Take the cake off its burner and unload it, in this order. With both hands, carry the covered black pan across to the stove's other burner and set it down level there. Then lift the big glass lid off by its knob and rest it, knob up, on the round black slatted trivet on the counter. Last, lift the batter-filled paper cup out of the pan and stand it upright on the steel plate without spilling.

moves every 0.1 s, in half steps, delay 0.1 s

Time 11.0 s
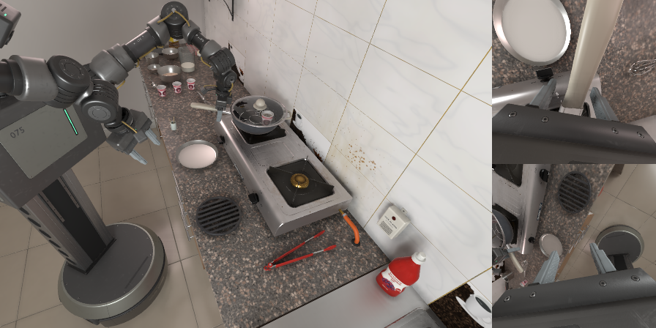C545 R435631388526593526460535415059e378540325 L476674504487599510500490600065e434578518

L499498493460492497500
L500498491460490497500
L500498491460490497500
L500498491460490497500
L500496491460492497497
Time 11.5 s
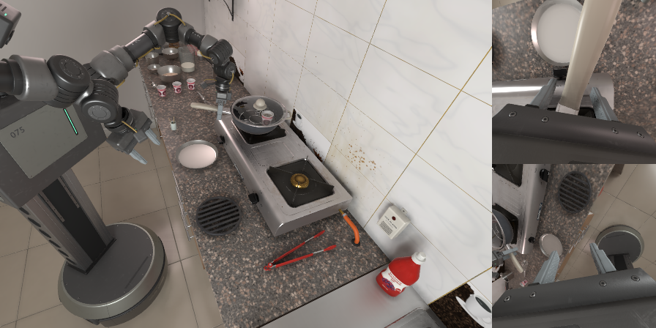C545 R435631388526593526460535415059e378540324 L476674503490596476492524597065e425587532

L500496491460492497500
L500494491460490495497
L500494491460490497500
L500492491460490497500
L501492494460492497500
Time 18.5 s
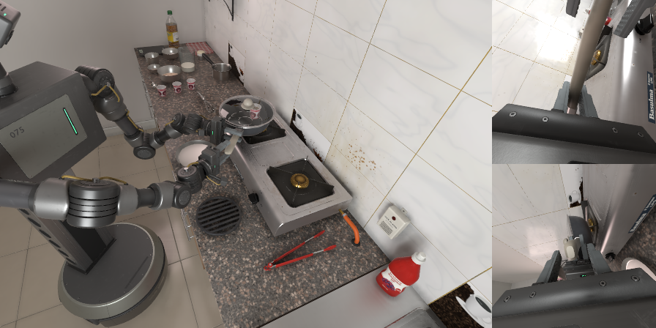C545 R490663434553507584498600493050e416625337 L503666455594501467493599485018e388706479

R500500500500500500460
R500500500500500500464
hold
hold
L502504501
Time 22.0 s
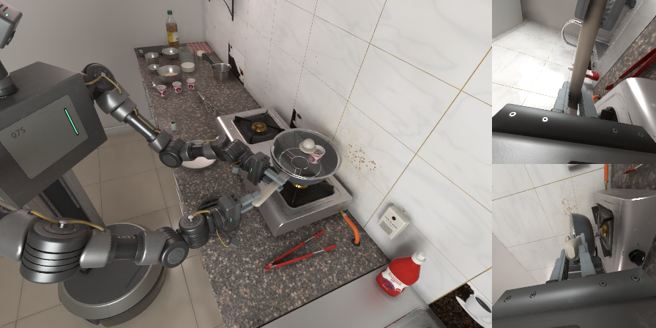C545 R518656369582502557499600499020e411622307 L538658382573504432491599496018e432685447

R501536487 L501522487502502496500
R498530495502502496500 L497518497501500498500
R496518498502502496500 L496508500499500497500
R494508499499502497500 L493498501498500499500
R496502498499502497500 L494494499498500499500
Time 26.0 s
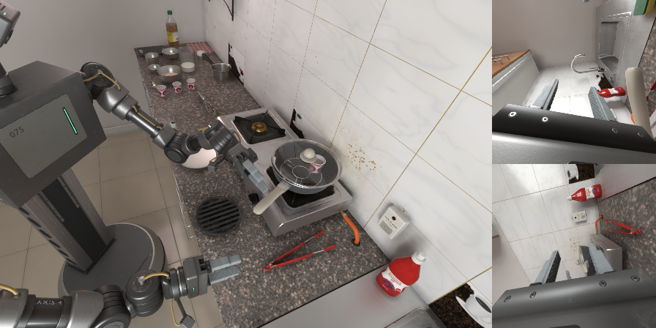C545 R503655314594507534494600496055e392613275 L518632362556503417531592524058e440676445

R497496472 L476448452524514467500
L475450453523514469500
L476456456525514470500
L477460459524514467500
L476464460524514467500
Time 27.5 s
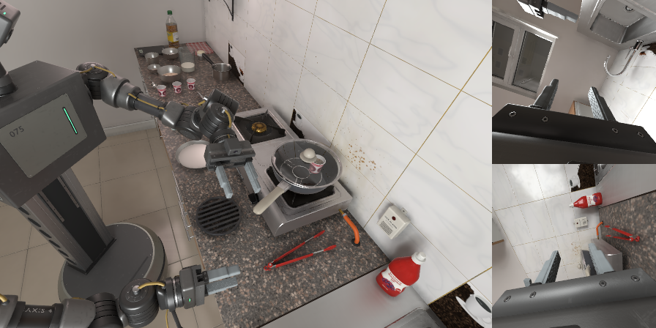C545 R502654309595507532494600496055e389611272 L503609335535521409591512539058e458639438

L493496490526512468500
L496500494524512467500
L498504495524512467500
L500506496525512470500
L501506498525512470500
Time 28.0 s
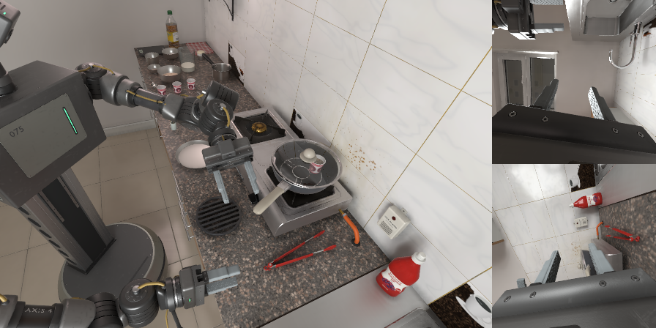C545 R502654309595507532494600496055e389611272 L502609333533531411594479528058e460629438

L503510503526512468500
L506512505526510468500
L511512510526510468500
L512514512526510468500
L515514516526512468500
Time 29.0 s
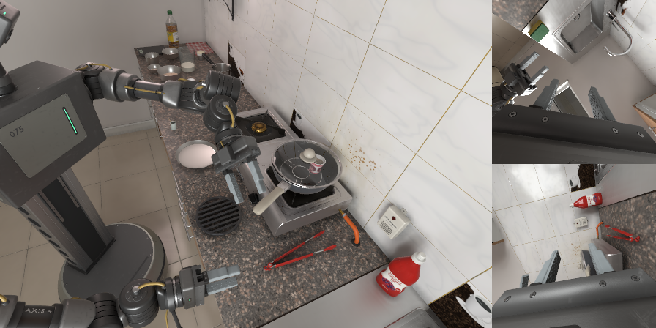C545 R502654309595507532494600496055e389611272 L509616338539549422570429490058e462614440

L529518533530510470500
L530518536529510471500
L532518539530510472500
L535520543530510472500
L536520545530510472500
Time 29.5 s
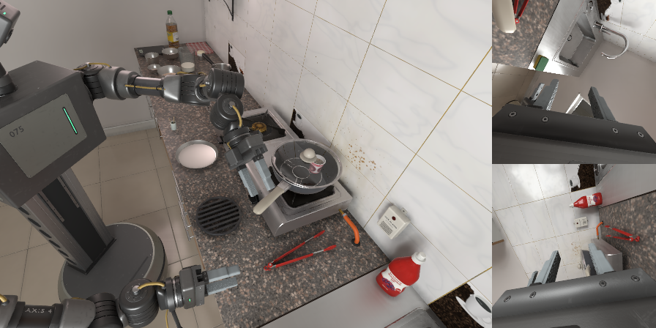C545 R502654309595507532494600496055e389611272 L516621347546557432548419465058e462609444

L538520551530510472500
L541518554530508472500
L542518557532508473500
L543518560531508475500
L544516562533508476500
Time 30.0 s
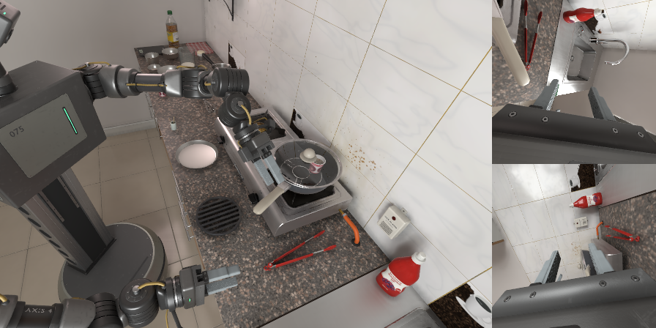C545 R502654309595507532494600496055e389611272 L526626360555562444525424441058e463606449

L546516568533508476500
L547514570535508477500
L547514575535508477500
L546512576535506477500
L546516581534506478500
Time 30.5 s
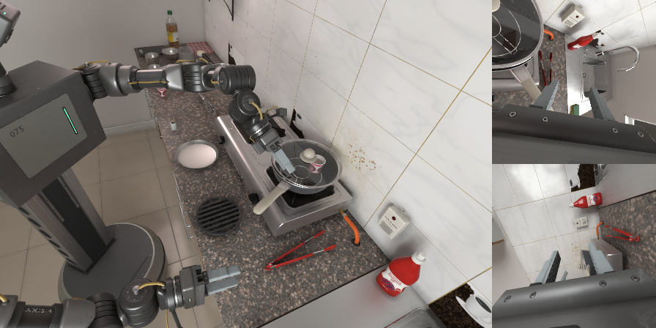C545 R502654309595507532494600496055e389611272 L538630377564564458506441420058e463603456

L546516587536506479500
L546518592538504480500
L543518593538504480500
L545520598539504483500
L542520599539504483500
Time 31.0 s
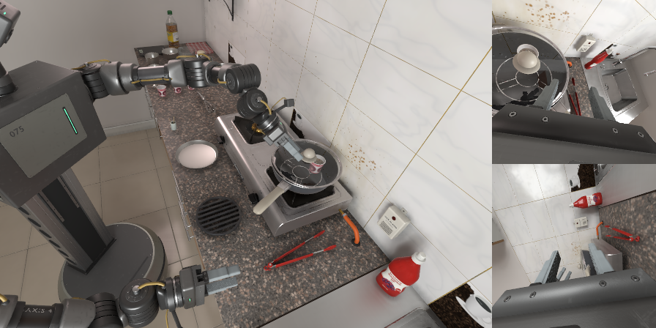C545 R502654309595507532494600496055e389611272 L549634399574562475494469405058e463602465

L539520597536502484500
L534520588533502486500
L527514570525502489500
L519508549519502491500
L511504525
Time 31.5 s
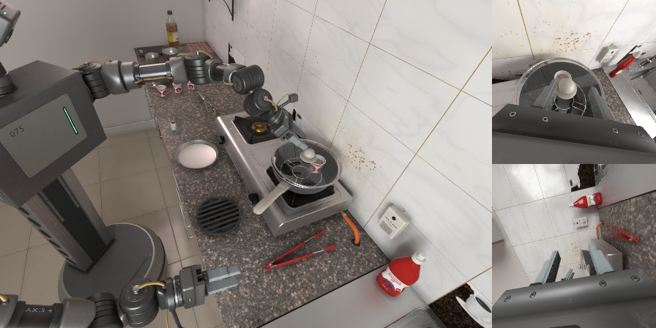C545 R502654309595507532494600496055e389611272 L557638419580559489489495401058e462603474

hold
hold
hold
hold
hold
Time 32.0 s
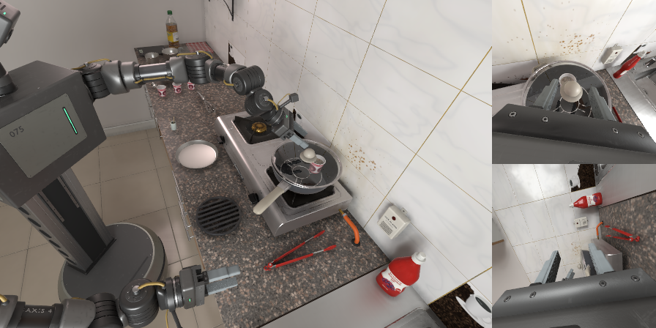C545 R502654309595507532494600496055e389611272 L559639422581558491489500401058e462603476

L498500499
hold
hold
hold
L506510496
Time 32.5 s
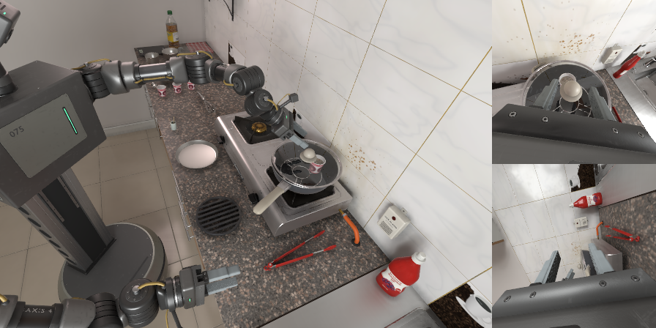C545 R502654309595507532494600496055e389611272 L559639422581558491489500401058e462603476

L513524495
L522542490
L529552489500500500497
L528554491
L525550494501500498497
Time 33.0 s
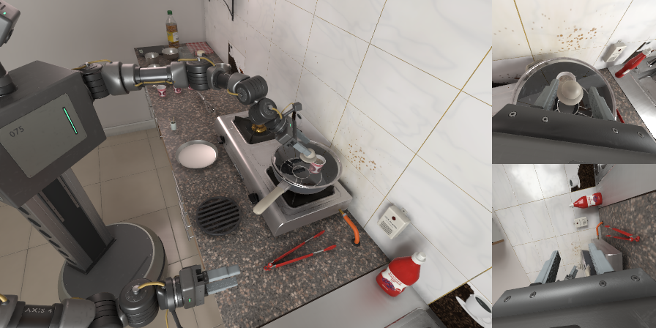C545 R502654309595507532494600496055e389611272 L563648420581558491489500401055e463607472

L517540497
L512530499
L507516499
hold
hold
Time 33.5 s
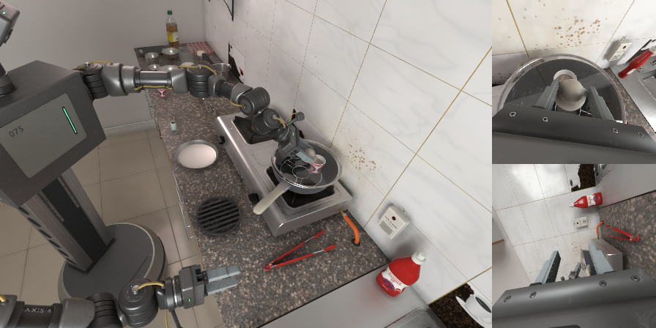C545 R502654309595507532494600496055e389611272 L567654419582557491489500401054e463612468

L501510503499500502460
L501510503499500502460
L501510503499500502460
L499510497501500503490
L499510497500500504490
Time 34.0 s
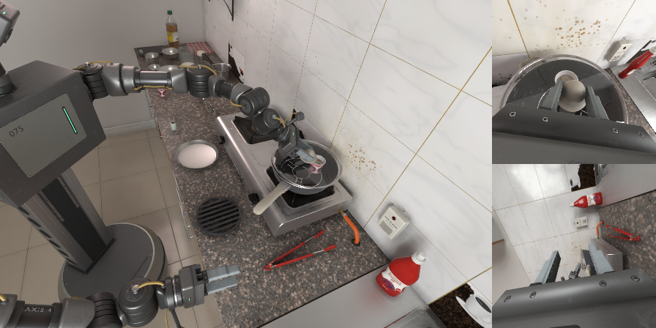C545 R502654309595507532494600496055e389611272 L567654419582556491489500401042e463612468

L499510497501500503490
hold
hold
hold
hold
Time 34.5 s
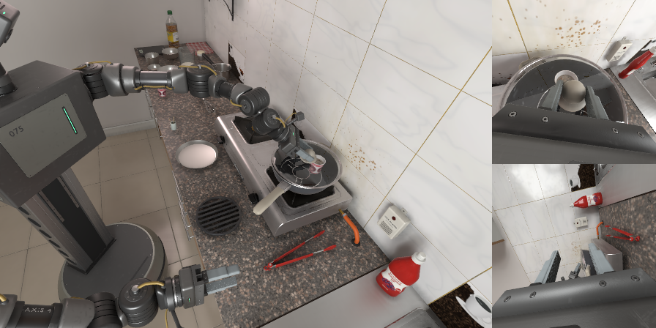C545 R502654309595507532494600496055e389611272 L567654419582556491490500401042e463612468

L501498498
L499484497
L495462496501502503500
L484442492499504502500
L448448480498514499500
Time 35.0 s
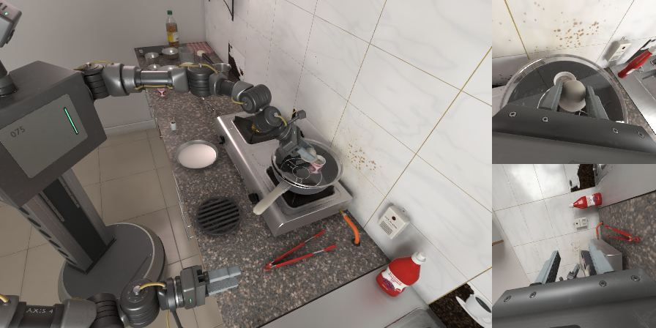C545 R503655309595507532494600496055e389611272 L567651419581558491489501401042e463610467

L411468468499524497500e491480573
L390488458501530498500e485492579
L386494456500532500500e485498570
L384498451499534502500e485500561
L384498451500534500500
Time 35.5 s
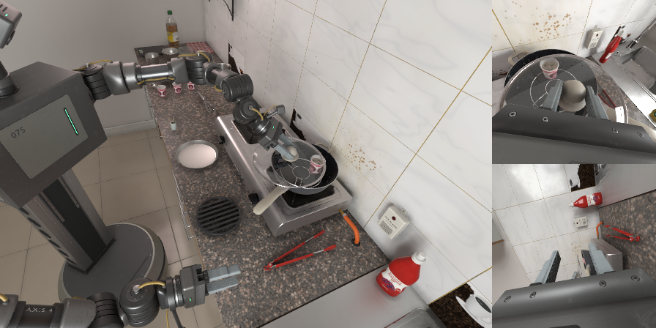C545 R503654309595507532494600496055e389612272 L547645411578557476471500404042e461607482

L383498453500534500500
L380496453500534500500
L382498454500532500500
L381496452498532499500
L381496452498534499500
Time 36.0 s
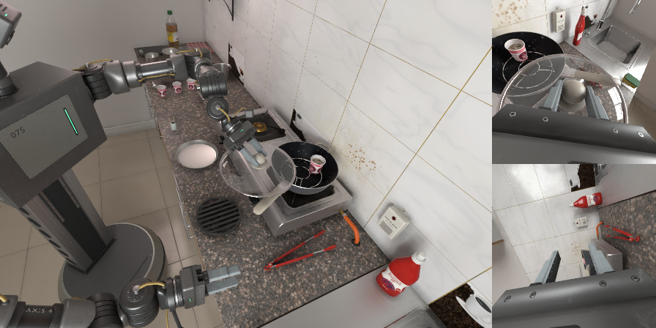C545 R503654309595507532494600496055e389612272 L519646400569558456445500416042e458607492

L382500454500534500500
L384508455500532500500
L390520458499530502500e499508502
L401542461499528502500e503524497
L418564468500524500500e505542498
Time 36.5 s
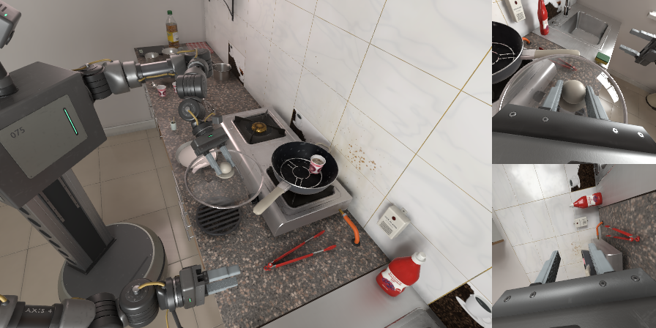C545 R502654309595507532494600496055e389612272 L489648388553558438423500436042e458608494

L439582479500516500500e504562500
L462592487498510499500e497572505
L480596495
L492596498
L499592502
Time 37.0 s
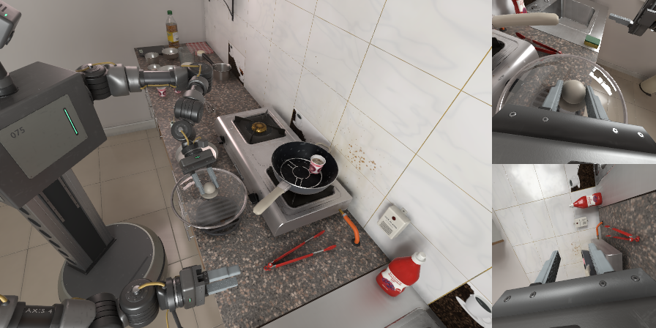C545 R503654309595507532494600496055e389612272 L478667383546557432417500444042e457623494

L499588502
L498570504
L499548502
L499522502
L498506499
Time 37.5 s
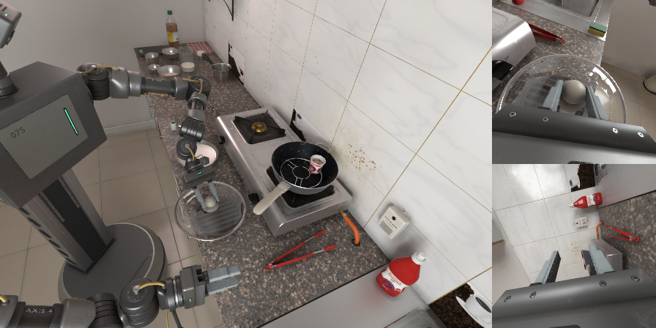C545 R503654309595507532494600496055e389611272 L478687384546557432417500444042e454639496

hold
hold
hold
hold
L499496502
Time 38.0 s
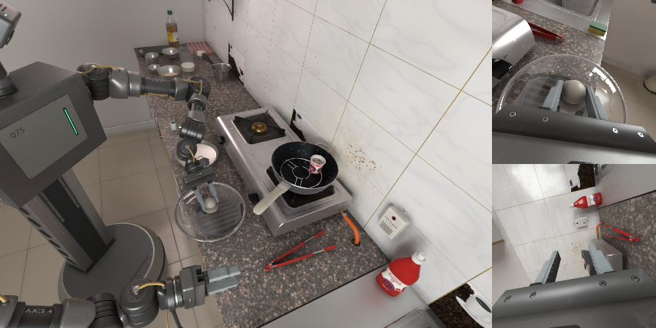C545 R503654309595507532494600496055e389612272 L478688384546557432417500444042e454639495

hold
hold
L498512499
L500530500
L502552501e491530500
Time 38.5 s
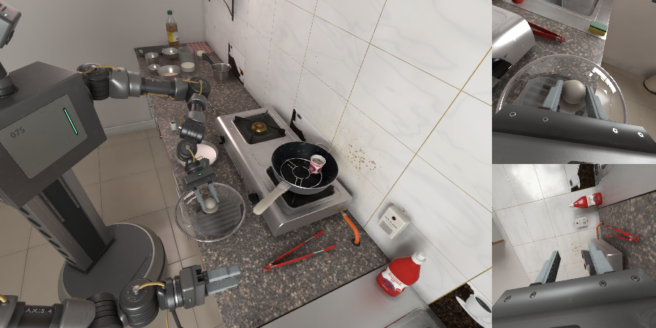C545 R502654309595507532494600496055e389612272 L478690384546557432417500444042e454640496

L507558503
L514548509
L525532514
L530522516
L526518514
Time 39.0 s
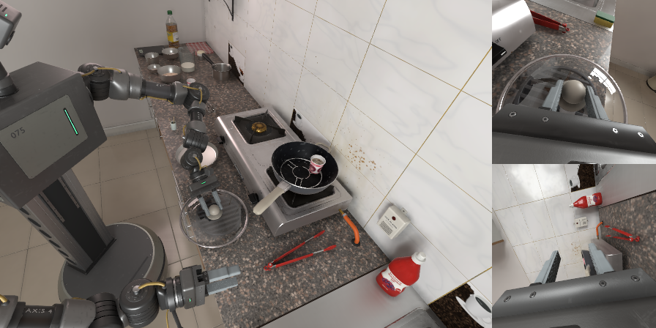C545 R503654309595507532494600496055e389612272 L481701385546557432417500444042e451647496

L515518509
L506516505
L502510501
L498506499499500502528
hold
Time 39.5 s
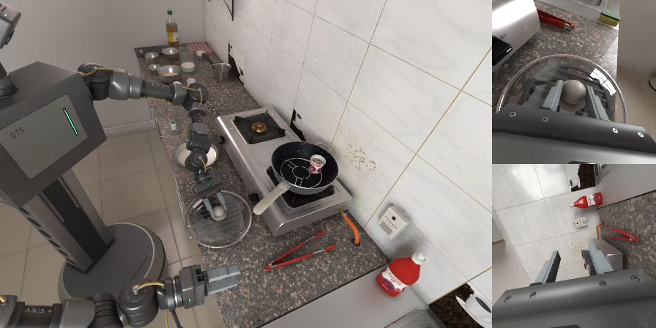C545 R502654309595507532494600496055e389612272 L485704387546557432417500444042e450648497

hold
hold
hold
hold
hold
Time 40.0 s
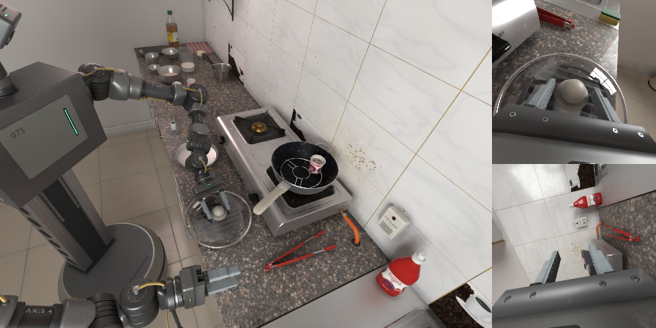C545 R503654309595507532494600496055e389612272 L485705387546557432417500444070e450649497

hold
hold
hold
hold
L500500500
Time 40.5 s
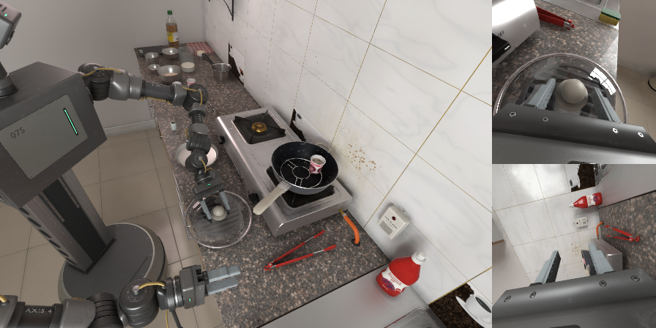C545 R502654309595507532494600496055e389612272 L485705387546557432417500444070e450649497

hold
hold
hold
L498484504
L496464509
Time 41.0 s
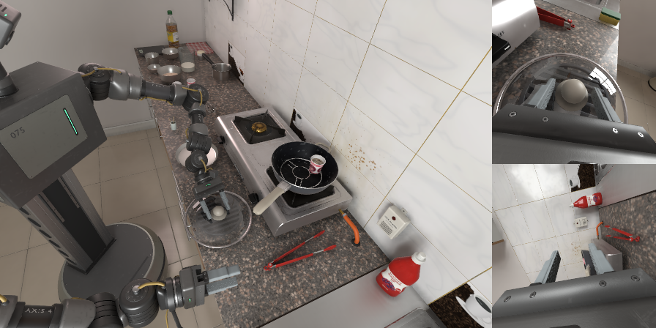C545 R502654309595507532494600496055e389612272 L485705387546557432417500444070e450649497

L494440513
L491426514500500500503
L501412516501496498500
L514408517501492498506
L534404518499484497500e514434502
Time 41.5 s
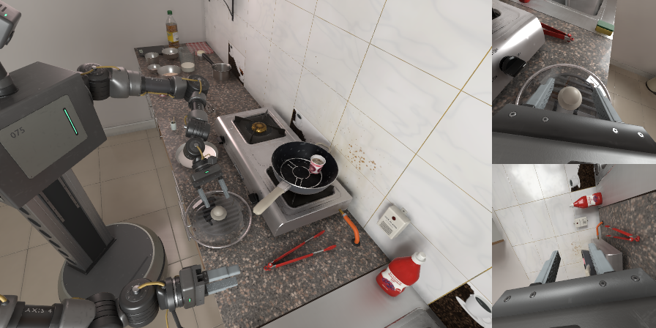C545 R502654309595507532494600496055e389612272 L484689390547557433418500443076e451640501

L549402518497478497503e515434496
L559402521497474497500e516432490
L565406521497474497500
L576414526498472495500
L586424529498470495504
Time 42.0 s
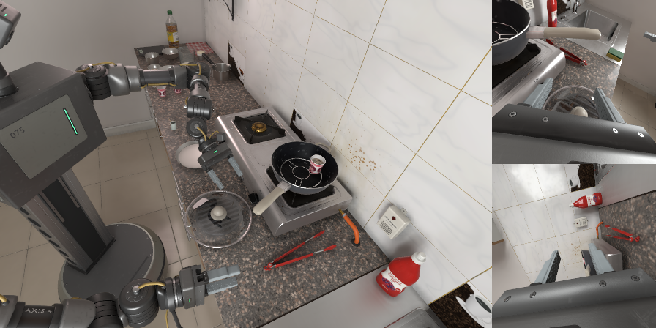C545 R502654309595507532494600496055e389612272 L497665395561554442431501428079e455624500

L595442533498470495500
L603456534498472495500
L608474537498472495500
L611484541498474495500
L611492541496474494500
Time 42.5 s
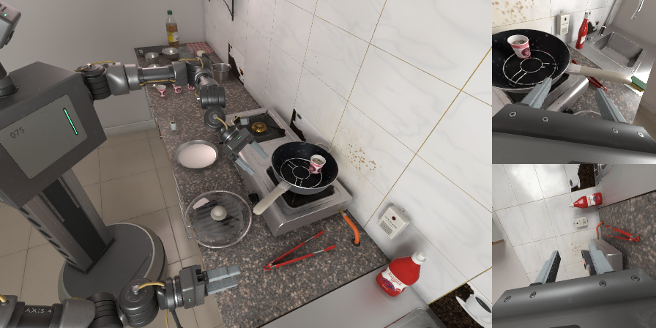C545 R502654309595507532494600496055e389612272 L522653403575550458450502413083e457618496

L609492540496474494500e509500476
L610494538498474495500e512498464
L610492538498474495500e517494459
L610494538498474495500e515500449
L608494539496474494500
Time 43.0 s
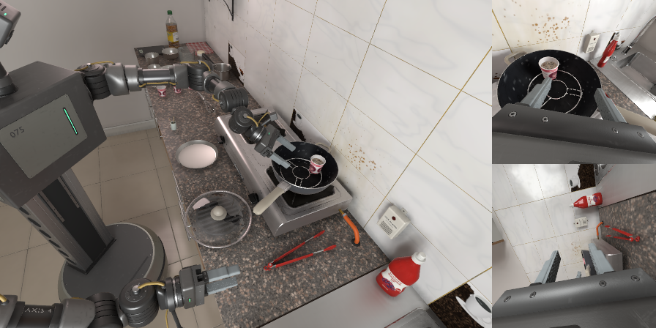C545 R502654309595507532494600496055e389611272 L550651413585546474470501405083e459617489

L601496538498476495500
L592496534498478495500
L570496526500484496500
L549496518499488497500
L524498509
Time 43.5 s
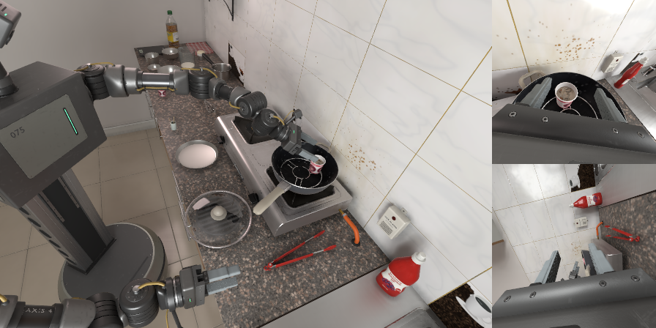C545 R503654309595507532494600496055e389611272 L572650421590543489487500401083e463618475

L509498504
L500500500501500498500
hold
hold
L507512499
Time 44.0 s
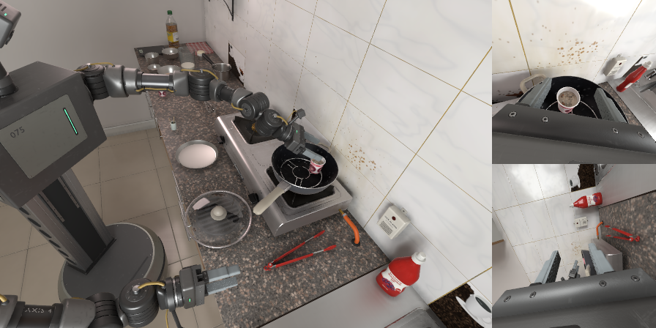C545 R502654309595507532494600496055e389612272 L574650422590542490489500401083e463618471

L513528500
L523546498
L527556499500500500497
L528560497
L525552498
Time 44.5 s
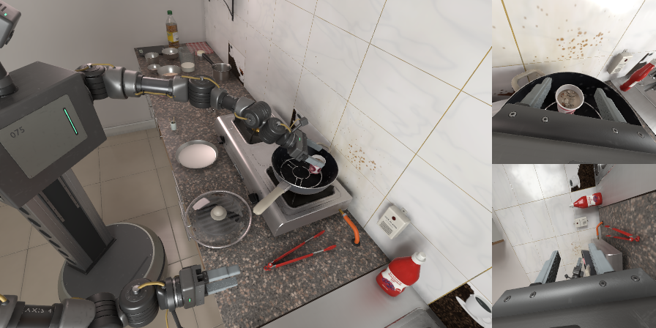C545 R502654309595507532494600496055e389611272 L578659422590543490489500401080e463622466

L521542498500498500497
L514528498
L507516499500500500497
hold
hold
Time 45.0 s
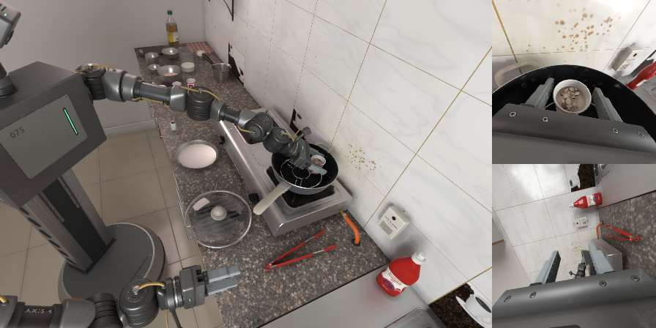C545 R502654309595507532494600496055e389611272 L582667421590543490489500401074e463627454

L497498501500500500497
hold
L500500500500500500497
L500500500
L500500500500500500497
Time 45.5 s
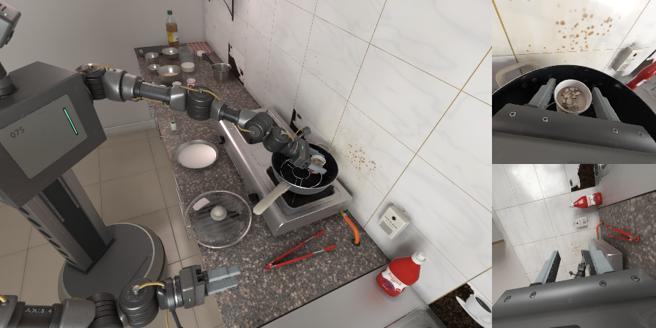C545 R502654309595507532494600496055e389612272 L582667421590543490489500401068e463627454

hold
L500498500500500500497
hold
L498500499500500500497
hold
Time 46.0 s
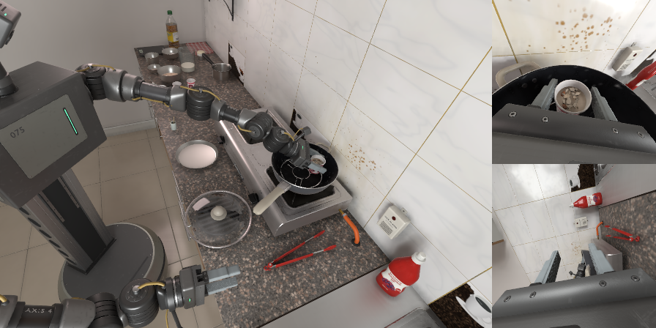C545 R502654309595507532494600496055e389612272 L582667421590543490489500401062e463627454

L500500500500500500497
hold
L500500500500500500497
hold
hold
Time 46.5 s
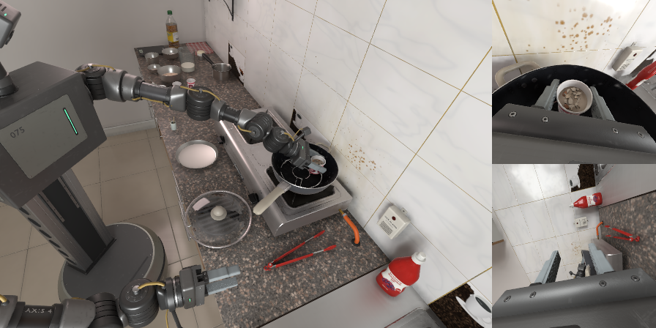C545 R502654309595507532494600496055e389612272 L582667421590543490489500401055e463628454

hold
L500488500
L500474500
L500454500
L499442502
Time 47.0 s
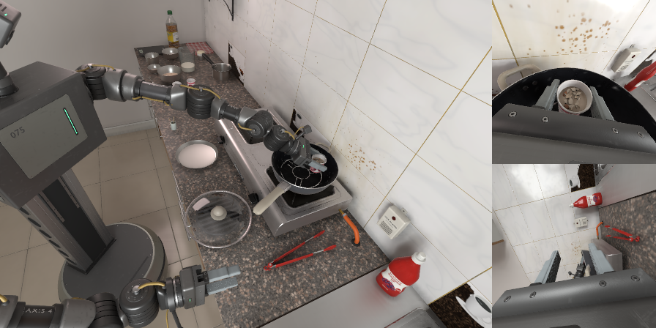C545 R503654309595507532494600496055e389612272 L582664421590543490489500401054e463626455

L497434501
L494432504
L471444511500506500500
L446460521500512500500
L422478535500516500500
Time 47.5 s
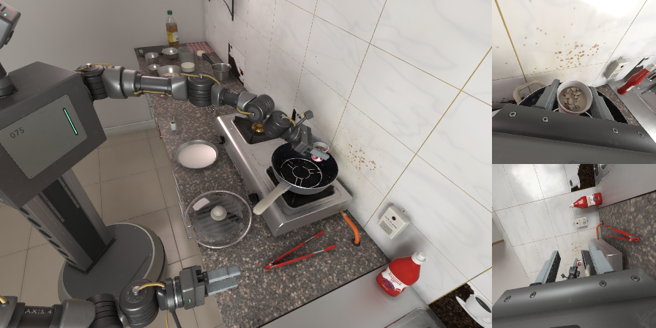C545 R503654309595507532494600496055e389612272 L580651421590543489488500401054e464618462

L410490538500518500500
L405496538500518500500
L405500533500520500500
L405500533500520500500
L404500535499520502500
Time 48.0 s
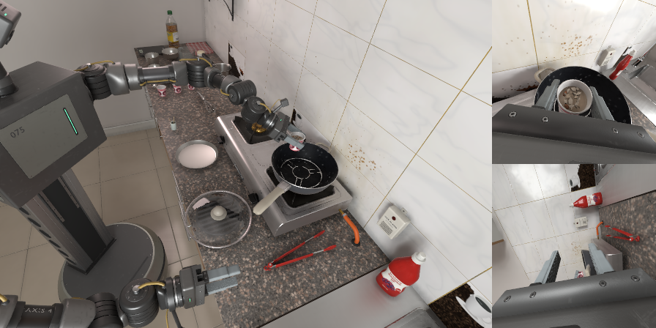C545 R502654309595507532494600496055e389612272 L557647431587542475473500404054e457617495

L404498537499520502500e447494595
L404498537499520502500e445492591
L404498535500520500500
L405498533500520500500
L404498535500520500500
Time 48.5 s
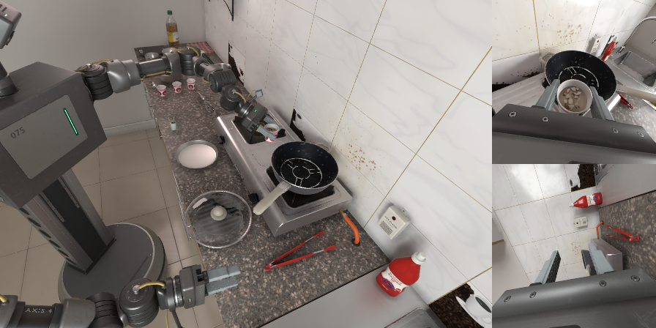C545 R502654309595507532494600496055e389612272 L534647440582542462458500409054e444616518

L404498537499518502500
L404498537499520502500
L404498535500520500500
L404498535500520500500
L404498535500520500500
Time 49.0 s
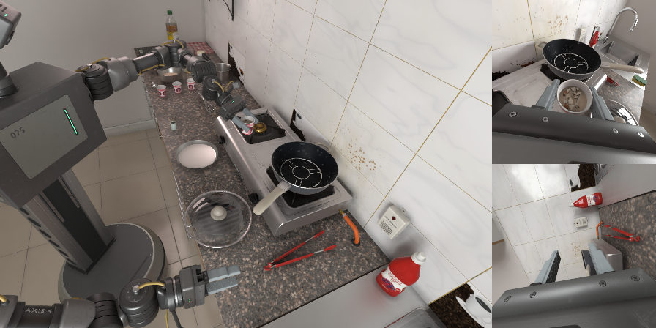C545 R502654309595507532494600496055e389612272 L511646449575542449444500417054e426616536

L404498537499520502500
L402496536499520502500
L403496534500520500500
L402498536500520500500
L404498537500520500500e395496535
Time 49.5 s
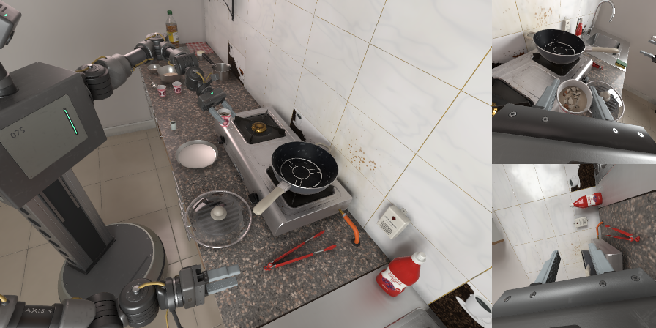C545 R502654309595507532494600496055e389612272 L489645457567542439433500426054e404615549

L404498537500520500500e392498529
L404496537500520500500e391500522
L404500537499520502500e390498518
L410516533499518502500e397500512
L418536530500516500500
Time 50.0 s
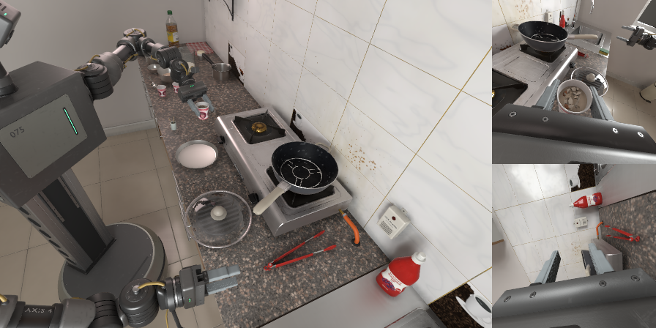C545 R502654309595507532494600496055e389612272 L466645466557542429422500437054e378614555

L444566520500512500500
L473584512
L494600504
L499600502e524522500
Re500502500 L500602500e533524500
